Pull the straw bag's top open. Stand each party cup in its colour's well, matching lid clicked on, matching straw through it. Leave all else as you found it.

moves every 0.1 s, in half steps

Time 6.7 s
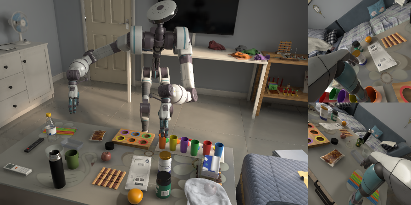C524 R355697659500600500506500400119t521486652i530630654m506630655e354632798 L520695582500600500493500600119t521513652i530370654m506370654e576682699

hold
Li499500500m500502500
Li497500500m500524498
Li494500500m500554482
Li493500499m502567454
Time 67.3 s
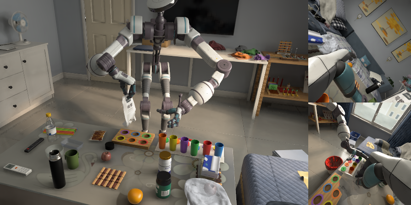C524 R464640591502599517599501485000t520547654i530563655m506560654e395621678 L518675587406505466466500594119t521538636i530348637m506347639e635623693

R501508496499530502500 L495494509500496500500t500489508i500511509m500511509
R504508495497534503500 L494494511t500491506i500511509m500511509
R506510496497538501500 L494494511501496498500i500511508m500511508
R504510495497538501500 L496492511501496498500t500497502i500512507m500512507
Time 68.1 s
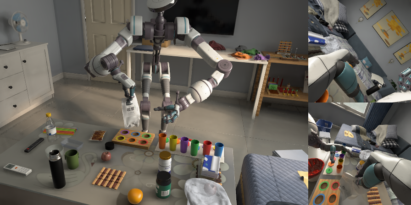C524 R466644588506599513578504437000t521547654i530563655m506560654e389626687 L516672591409507460460500592119t521521648i529372654m506374654e636623695

R504508495497540501500 L493494512500496500500t500490505i500504501
R504510495497540503500 L496494511500496500500i500503501m500501500
R504510495497538503500 L496494511500496500500t501497501i500503501m500502500
R506510496497538501500 L494494511501496498500i501500500m499500500
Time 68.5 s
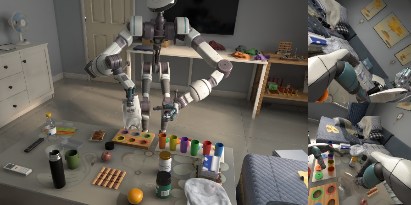C524 R467646587508599510556504417000t521547654i530563655m506560654e387629691 L515671593410507457457500590116t521511653i529375655m506376654e637623696

R507510494499538502500 L492494510501494498500t500498500m499500500e500494494
R507510494499538504500 L490494509t500495501i500498499m500501500
R506510496499538504500 L484496509501494498500t500491502i500499499m501502500
R506510496497538503500 L476496506503492499500t500499501i500493498m501500500
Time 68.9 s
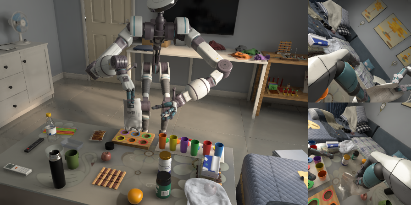C524 R469648585509599507530504405000t521547654i530563655m506560654e389633691 L512670595412509454454500589109t522507653i530380656m506377654e636623694

R506512496497538503500 L464496504503492499500i500493498m500499500
R506512496499538504500e519512494 L455498500501490498500
R507510494499538504500e522510491 L449500498501488498500i500497499
R507510494499538504500 L448500498501488496500
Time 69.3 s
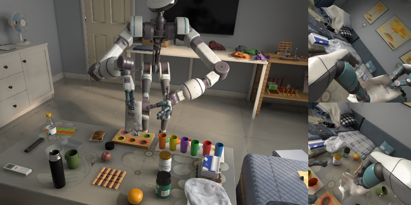C524 R470650584508600503502503400000t521547654i530563655m506560654e393636691 L504669595416510447447500585113t521508653i530375655m506376654e629626691

R508510495499538504500 L446500497501488496500e448516474
R506510496499538504500 L445500499503486499500e446518473
R507510494499538504500 L448498498503488499500
R507512494499538504500 L456500498501490496500
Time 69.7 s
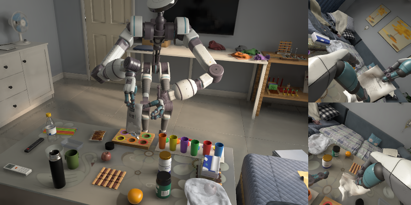C524 R471652583507600500474501404000t521547654i530563655m506560654e401639688 L493669594421513440440500580113t521509653i530375655m506376654e618630686

R508508495499536504500 L467498498501492498500
R508508496499532504500 L477500498501494498500
R505506498500524504500 L488500498
R503506499501516503500 L496500500
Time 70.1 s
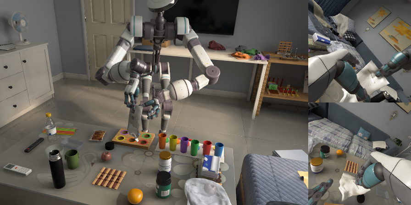C524 R472654582505600497452500412000t521547654i531563655m506560654e408642686 L488669594424514437436500577113t521509653i530375655m506376654e612633684

R501502498499510502500
hold
hold
hold
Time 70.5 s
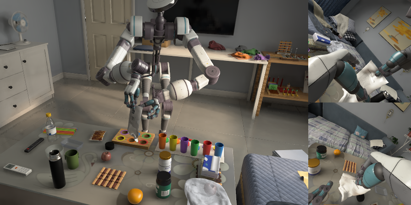C524 R472654582504600497448499415000t521547654i530563655m506560654e410642685 L487669594424514437436500577113t521509653i530375655m506376654e612633684

L494502493499498502500
L489504485499498504500t500499500i500499500m500502500
L481506478496496505500t500498500i500502500e467510492
L478506473493494506500e459512489
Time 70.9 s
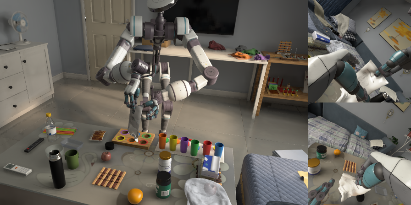C524 R472654582504600497448499415000t521547654i530563655m506560654e410642685 L485670591425511435435500576111t521507653i530375655m506377654e608634683

L477506476495496507500i500503500
L485506484496496505500t500497500i500499500m500501500
L493502491t500499500i500499500m500500501
Lt500501500i500501500m500499500
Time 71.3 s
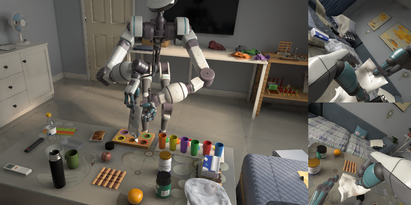C524 R472654582504600497448499415000t521547654i531563655m506560654e410642685 L482671587426507433433500574107t522505654i530376655m506378655e602637682

Lt500502500i500500499m500499500
Li500500499
Lt500499500m500501500
L498500499t500497500i500503500m500503500
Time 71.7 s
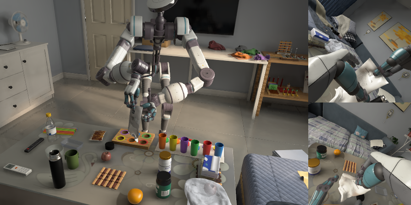C524 R472654582504600497448499415000t521547654i530563655m506560654e410642685 L482671587426507433433500574109t521506653i530377654m506377655e602637682

Lt500497501i500503501m500501500
L496500499t500500499i500502500m500501500
L497500497t500499500i500502500
L497500497t500496500i500504500m500502500
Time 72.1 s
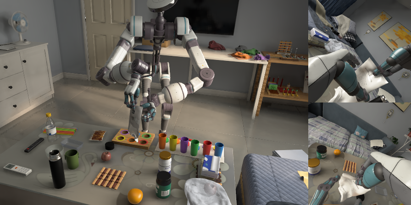C524 R472654582504600497448499415000t521547654i530563655m506560654e410642685 L481671587426507433433500574104t522504653i530380655m506379655e601637682

L497500497t500499500i501500500m500501500
L495498496i500499500
L494498493t500502500
L491500490
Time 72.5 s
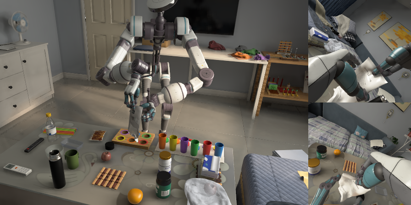C524 R472654582504600497448499415000t521547654i530563655m506560654e410642685 L480670586426507433433500574102t521503654i530381655m506380655e600637682

L489502489t500501500
L491500490
L492500493
hold
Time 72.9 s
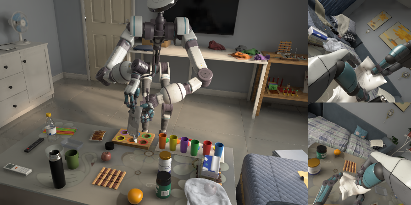C524 R472654582504600497448499415000t521547654i530563655m506560654e410642685 L478671584426507433433500574103t521504654i530381655m506380655e598637681

L498500499
hold
hold
hold
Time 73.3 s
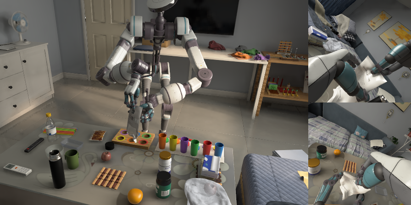C524 R472654582504600497448499415000t521547654i531563655m506560654e410642685 L478671584426507433433500574103t521504654i530381655m506380655e597637681

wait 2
L495500496t500502500i500498500m500498500
L492500493
L491500490i500498500e488494491
L492500493
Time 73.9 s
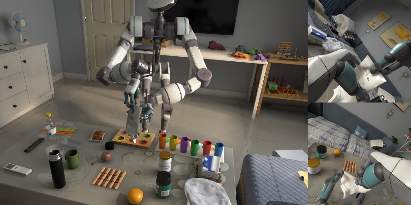C524 R472654582504600497448499415000t521547654i531563655m506560654e410642685 L477671582426507433433500574107t521506653i530378655m506378655e596637680

L493500495
hold
hold
hold
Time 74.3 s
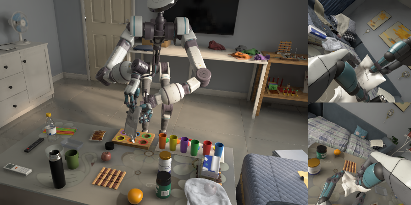C524 R472654582504600497448499415000t521547654i530563655m506560654e410642685 L476671582426507433433500574107t521506654i530378655m506378655e595637679

L497498497t500502500i500498500m500498500
L494498493
L492500493i500499500
L494500493
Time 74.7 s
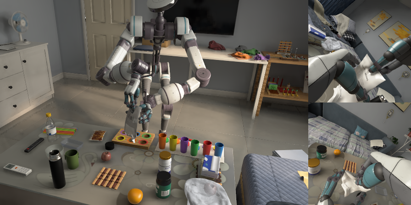C524 R472654582504600497448499415000t521547654i530563655m506560654e410642685 L475671581426507433433500574111t521508653i530376655m506377655e594637679

L495500496
hold
hold
hold
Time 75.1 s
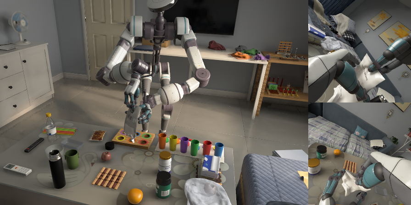C524 R472654582504600497448499415000t521547654i531563655m506560654e410642685 L474671580426507433433500574111t521508653i530376655m506377655e593637679

hold
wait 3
Lt500498500i500503500m500503500
Lt500499500i500501500m500501500
Lt500498501i500502501m500501500
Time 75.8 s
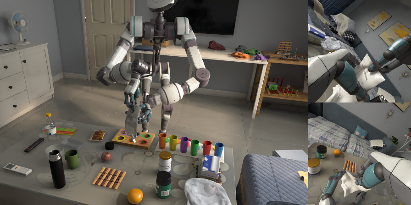C524 R472654582504600497448499415000t521547654i530563655m506560654e410642685 L474671580426507433433500574108t521507654i530378655m506378655e593637679

Lt500497500i500502500m500501500
hold
L499500497t500498500
Lt500499500i500501500m500501500
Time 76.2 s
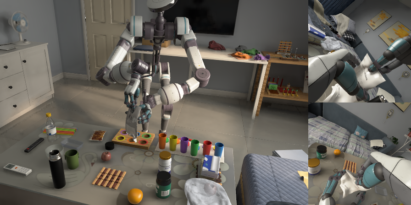C524 R472654582504600497448499415000t521547654i531563655m506560654e410642685 L474671580426507433433500574103t521504654i530381655m506379655e593637679

Lm500502500
hold
Lt500499500i500501500
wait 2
L502500501500504500500t500499500i500501500m500501500
L502500501500510500500
